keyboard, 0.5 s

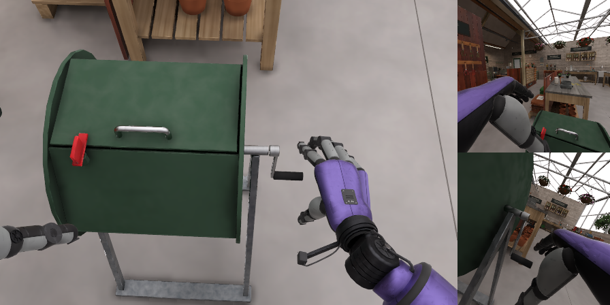R 199 1145 481, -24 87 43, 4 -43 90, 168, tips 27 -19 216, 37 181 219, 7 183 219, -22 184 213, -49 181 180. L -293 580 254, 34 71 62, 56 37 -74, 168, tips 26 19 216, 37 -182 218, 7 -183 219, -22 -184 213, -49 -181 180. Camera 1746, -1 89 45, 100 1 0

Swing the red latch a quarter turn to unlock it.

R> d38 r43 s24 L> a18 f13 w77 k1 e5 j18
